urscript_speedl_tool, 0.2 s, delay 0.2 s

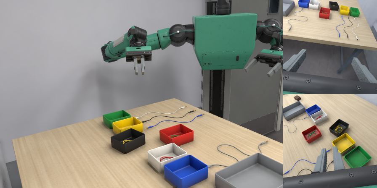R -21 249 1076, 2 64 -77, -100 -2 -4, 15. L 501 295 1145, -75 54 -38, -46 0 89, 110. Camera 467, -2 31 95, 100 6 0

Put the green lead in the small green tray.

speedl(in_tool([0.032, -0.053, 0.201, 0.22, -0.50, -0.28]), a=5) # right
rq_move(220) # right
speedl(in_tool([0.000, 0.000, -0.001, 0.00, 0.00, 0.00]), a=5) # left
rq_move(0) # left
